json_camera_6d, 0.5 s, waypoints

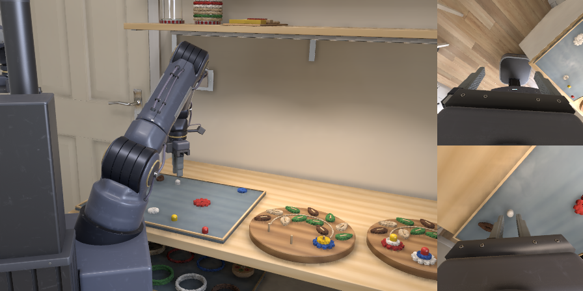R -145 92 1538, -2 96 28, 46 26 -85, 27. L -598 -89 1298, -2 96 28, 97 -5 22, 110. Base. Camera 582, 2 -96 -28
{"right": {"position": [-0.145, 0.092, 1.538], "rotation": [0.888, -0.114, 0.445, 0.459, 0.257, -0.850], "gripper": 0.027}, "left": {"position": [-0.598, -0.089, 1.298], "rotation": [-0.226, -0.277, 0.934, 0.974, -0.047, 0.222], "gripper": 0.110}, "base": [0.000, 0.000, 0.000]}

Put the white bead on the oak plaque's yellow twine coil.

{"right": {"position": [-0.146, 0.121, 1.546], "rotation": [0.887, -0.115, 0.446, 0.461, 0.257, -0.850], "gripper": 0.027}, "left": {"position": [-0.598, -0.089, 1.298], "rotation": [-0.226, -0.278, 0.934, 0.974, -0.048, 0.222], "gripper": 0.110}, "base": [0.000, 0.000, 0.000]}
